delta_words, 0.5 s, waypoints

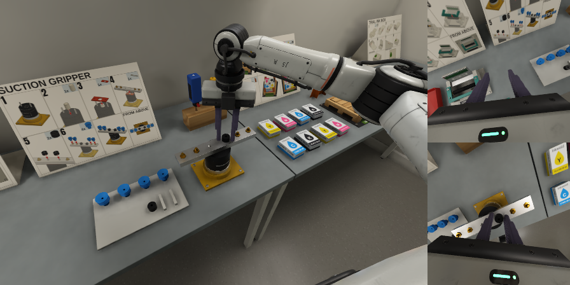R 36 376 425, 0 100 0, 100 0 -8, 31. L -513 310 144, -13 84 53, 97 0 24, 55. Base. Camera 523, 0 69 72, 100 0 0

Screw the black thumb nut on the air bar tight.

R right 0 ccw 63 L right 0 cw 1 B500500500
